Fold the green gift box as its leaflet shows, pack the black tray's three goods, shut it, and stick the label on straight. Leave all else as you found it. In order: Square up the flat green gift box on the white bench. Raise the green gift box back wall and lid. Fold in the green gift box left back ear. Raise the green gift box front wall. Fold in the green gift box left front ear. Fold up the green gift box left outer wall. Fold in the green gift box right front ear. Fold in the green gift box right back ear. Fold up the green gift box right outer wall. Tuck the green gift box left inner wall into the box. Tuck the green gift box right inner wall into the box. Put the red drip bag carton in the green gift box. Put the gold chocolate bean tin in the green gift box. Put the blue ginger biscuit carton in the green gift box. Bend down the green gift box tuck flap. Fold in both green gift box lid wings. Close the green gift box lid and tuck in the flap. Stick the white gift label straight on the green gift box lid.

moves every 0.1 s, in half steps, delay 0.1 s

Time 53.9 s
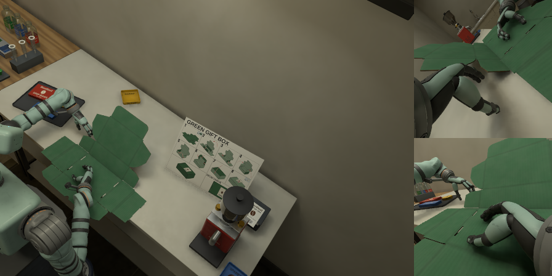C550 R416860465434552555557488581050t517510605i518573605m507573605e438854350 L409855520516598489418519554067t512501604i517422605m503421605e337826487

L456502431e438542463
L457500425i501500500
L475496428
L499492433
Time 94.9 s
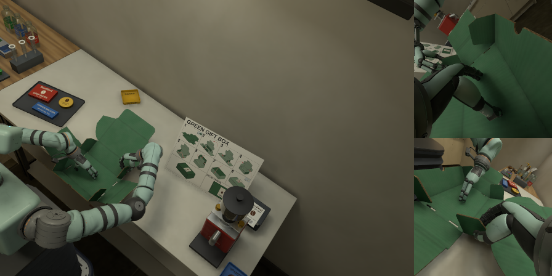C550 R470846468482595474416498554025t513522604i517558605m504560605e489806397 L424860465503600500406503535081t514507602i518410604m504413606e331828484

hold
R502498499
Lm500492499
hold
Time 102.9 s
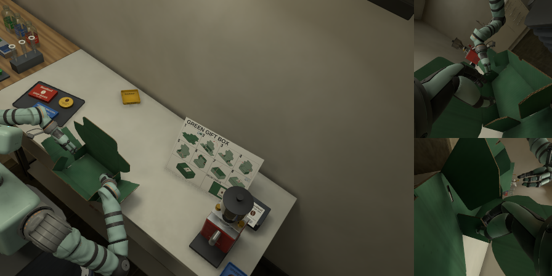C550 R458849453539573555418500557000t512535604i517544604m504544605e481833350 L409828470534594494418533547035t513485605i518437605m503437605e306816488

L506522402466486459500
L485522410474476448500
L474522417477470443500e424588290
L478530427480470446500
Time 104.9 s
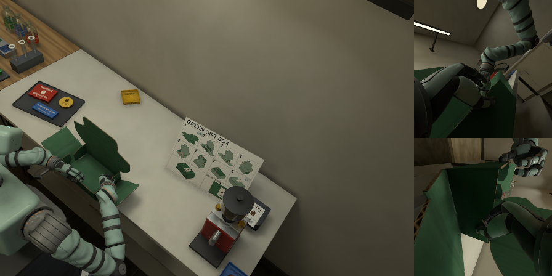C550 R458849453544563564418500557000t512535604i517544604m504544605e477836345 L422842444575560471444580521036t514485604i518437605m503437605e307846454

R501518498521500485500
R501516498517500486500
R502516499514502487500
R502516501511502491500 Lt498498500
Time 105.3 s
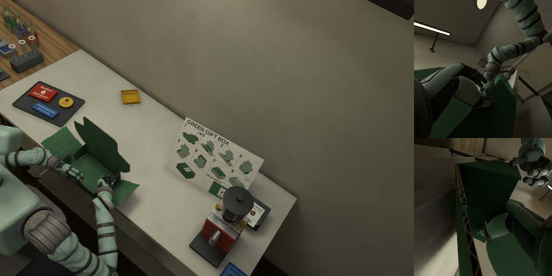C550 R458850453550548572418500558000t512535604i517544604m504544606e470840340 L422842444575560471444580521035t513485604i518437605m503437605e307846454

R502516501509500492500
R502514499506500493500
hold
Lt498498500
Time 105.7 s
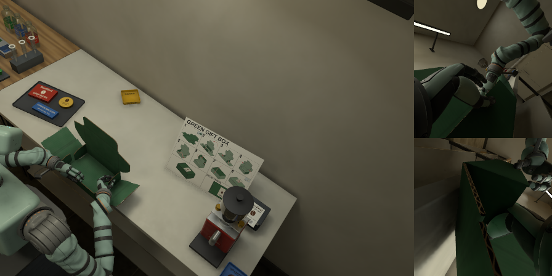C550 R458850453552543574418500558000t512535604i517544604m504544606e468841338 L422842444575560471444580521035t513484604i518437605m503437605e307846454

hold
hold
L473500507500496500500
L443504517499488498500
R502514501 L418506524500482494500t500501500
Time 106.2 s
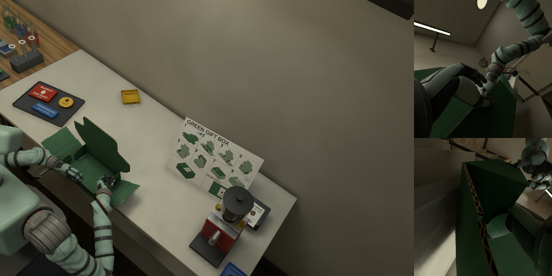C550 R458850453552543574418500558000t512535604i517544604m504544606e468841338 L418842445576560473444580520034t511483605i518437605m503437605e300844450

L404508528498478493500t501501500
L402520534498476491500t502502500
L406536537499474489500
L414552544500474487500
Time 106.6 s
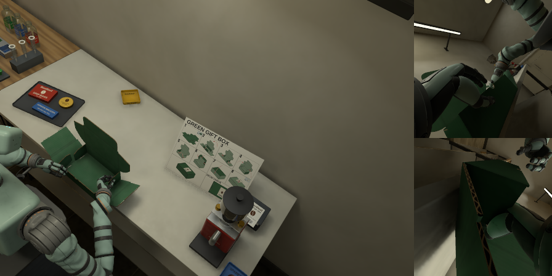C550 R458850453552543574418500558000t512535604i517544604m504544606e469841338 L397846452582555486446584510035t512484605i518437605m503437605e284840428

L422562546498474485500
L423568548499474483500
L431564551500476485500e531512444
L464548560501482490500e550526477
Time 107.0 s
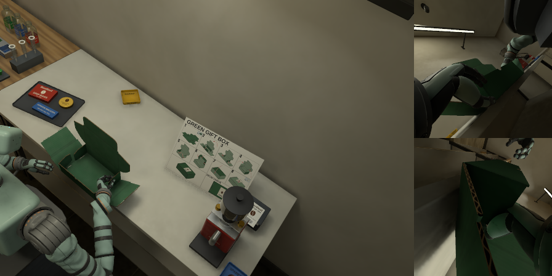C550 R458850453552543574418500558000t512535604i517544604m504544606e468841338 L380859462590545502455590499035t513485605i518437605m503437605e287841411

Re487506494 L499530566500488494500e560536507
L520512558e546530526
L527498543e523518534
L525474520500506508500
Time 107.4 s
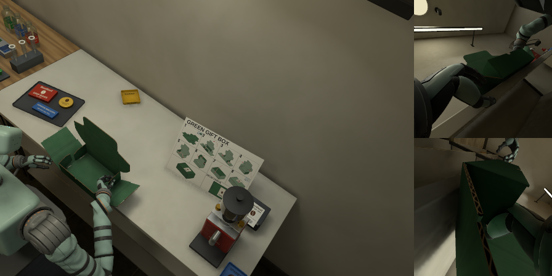C550 R458850453552543574418500558000t512535604i517544604m504544606e468841338 L379864475591540508460591496035t513485605i518437605m503437605e297847415

L523454499500512515500
L527450487499514516500
L536454485499516516500
L543460490501518519500i500499500
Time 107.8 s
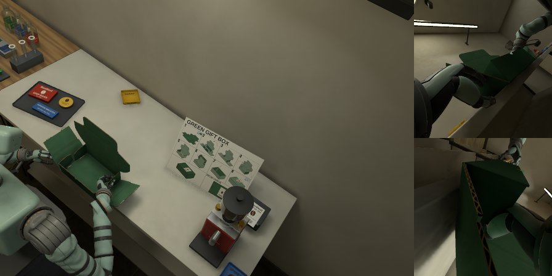C550 R458850453552543574418500558000t512535604i517544604m504544606e468841338 L385856475587550500450587500035t513485605i518438605m503437605e291845424

L545462497505520520500
L540446514521532521500
L533430529540544520500
L529430536552550513500i500496501
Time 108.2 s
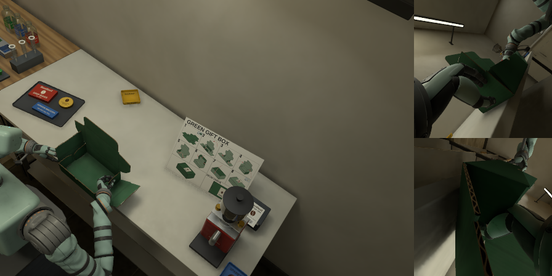C550 R458850453552543574418500558000t512535604i517544604m504544605e468841338 L393846475577563489439577521034t513485605i518439605m503437605e289838450

L532440534556550502500
L536460521545538497500i500495501
L539482503526524495500
L538504492510514495500i500495500
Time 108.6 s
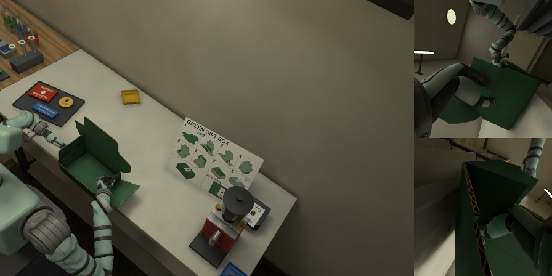C550 R458850453552543574418500558000t512535604i517544604m504544605e468841338 L400836481572569490452560564034t513485605i518439605m503437605e299833469

L534518489499506496500i500493500
L528526490497502497500
L521530492i500493501
L516528496
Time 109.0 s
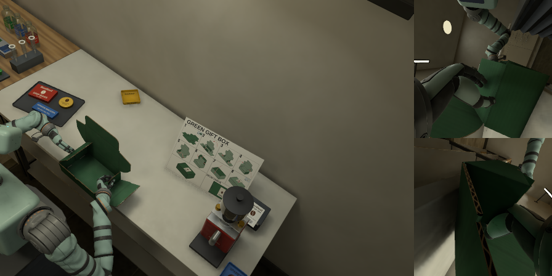C550 R457850453552543574418500558000t512535604i517544604m504544605e468841338 L405839480573567487457560567036t513485605i518436605m503437605e304836469

L511524497501496502500
L511524493510490515500
L510526486521484529500i500502500
L510528486525478536500i500504500
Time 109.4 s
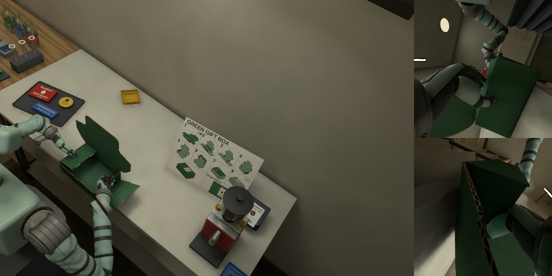C550 R458850453552543574418500558000t512535604i517544604m504544606e468841338 L407844479568573494450553568039t513485605i517431606m503437605e303835469

L511528491527476537500i501505500
L509518497518484522500i501505500
L504506499506494508500i501506500
Li500506500
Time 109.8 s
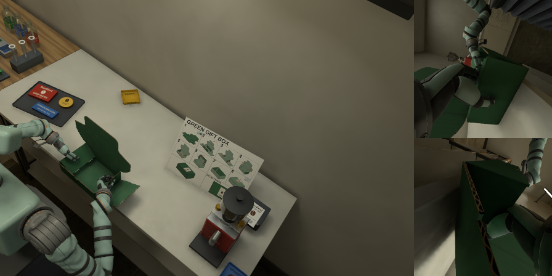C550 R458850453552543574418500558000t512535604i517544604m504544606e468841338 L409849478552584513433531567038t513485605i518433606m503437605e303832473

Lt500498500i500503500
Lt500499500i500504500
L501502502t500498500i500502500m500503500
L503508505506496508500t500495500i500501500m500505500
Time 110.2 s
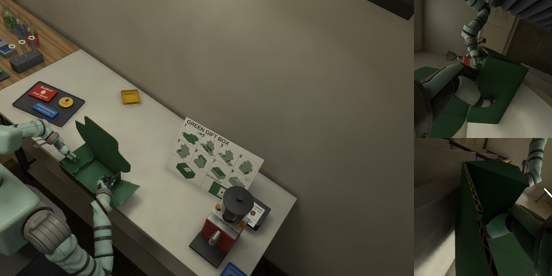C550 R458850453552543574418500558000t512535604i517544604m504544606e468841338 L408849478552585513433530567036t513484605i518434606m503437605e303832473

L504514507512490516500
L504516507513488520500t500495500m500499500
L504514507515488521500t500500499m500501500
L504512507513488519500t501489497i500509498m500505499
